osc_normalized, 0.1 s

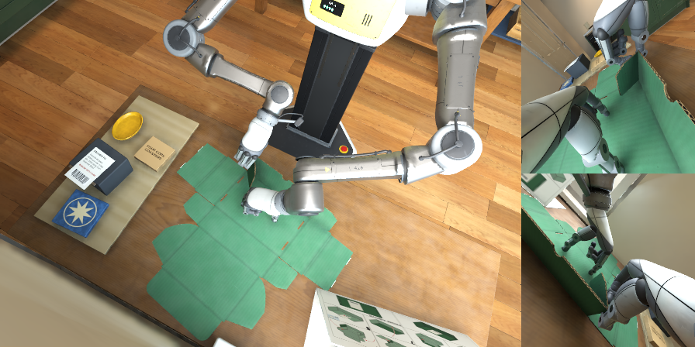R 539 -86 57, 25 -17 -95, 97 2 25, 0, tips 17 35 126, 23 44 111, 7 47 76, -11 43 68. L 640 3 18, 4 -4 -100, -10 99 -5, 62, tips 9 8 133, 18 -93 138, 6 -47 80, -11 -44 71. Base. Camera 1016 106 989, -45 -13 -88, -44 89 9

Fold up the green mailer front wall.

[-0.008, 0.005, -0.003, 0.000, 0.000, 0.000, 1.00, 0.015, 0.020, -0.037, -0.004, 0.006, 0.024, 0.000, 0.000, 0.000, 0.000, 0.000, 0.000, 0.000, 0.000, 0.000, 0.000, 0.000, 0.000, -0.23, 0.000, 0.000, 0.000, 0.001, -0.013, -0.005, 0.000, 0.000, 0.000, 0.000, 0.000, 0.000, 0.000, 0.000, 0.000]
